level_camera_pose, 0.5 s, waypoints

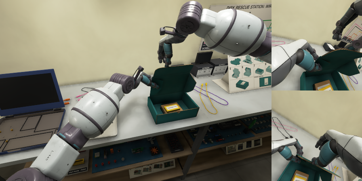R 147 292 656, 0 100 2, -21 -2 98, 46, tips 22 27 153, 29 93 155, 6 93 154. L 98 422 646, 81 57 17, 21 0 -98, 3, tips 23 -33 157, 30 -54 146, 5 -58 147. Base. Camera 586, -1 58 81, 100 2 0
R537573414500600502479498598046t500500500i500500500m500500500 L525606412581557517521500402003t500500500i500500500m500500500 B500500500

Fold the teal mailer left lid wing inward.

R538587409500600501479499598053t499493501i500499500 L525608413580557518522499402000t498477494i500496502m502506494
